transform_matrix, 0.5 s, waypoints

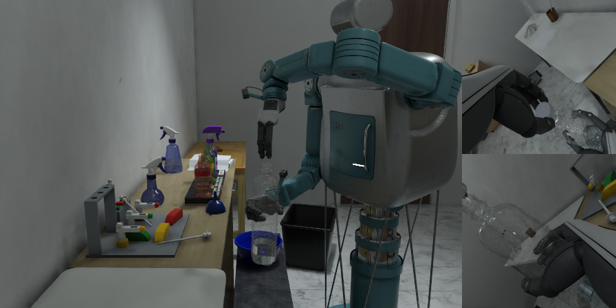R 479 79 848, 17 98 7, 99 -17 -1, 39, tips 14 16 123, 20 75 125, 3 66 128. L 476 61 1008, 0 0 -100, -58 -82 0, 23, tips 15 -25 124, 24 -63 125, 6 -63 125. Base. Camera 1000 952 1225, -42 -88 -21, -90 43 -2
right matrix: -0.001 0.985 0.173 0.479 -0.068 -0.172 0.983 0.079 0.998 -0.011 0.067 0.848; gripper: 0.039; thumb: 0.014 0.016 0.123; index: 0.020 0.075 0.125; middle: 0.003 0.066 0.128
left matrix: 0.817 -0.577 0.004 0.476 -0.577 -0.817 0.000 0.061 0.003 -0.002 -1.000 1.008; gripper: 0.023; thumb: 0.015 -0.025 0.124; index: 0.024 -0.063 0.125; middle: 0.006 -0.063 0.125
base: 0.000 0.000 0.000

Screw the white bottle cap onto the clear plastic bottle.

right matrix: 0.013 0.984 0.176 0.481 -0.063 -0.175 0.983 0.081 0.998 -0.024 0.060 0.848; gripper: 0.025; thumb: 0.015 0.040 0.119; index: 0.020 0.067 0.124; middle: 0.005 0.048 0.122
left matrix: 0.817 -0.577 0.005 0.476 -0.577 -0.817 -0.001 0.062 0.004 -0.002 -1.000 0.999; gripper: 0.008; thumb: 0.016 -0.044 0.120; index: 0.022 -0.055 0.122; middle: 0.006 -0.055 0.122
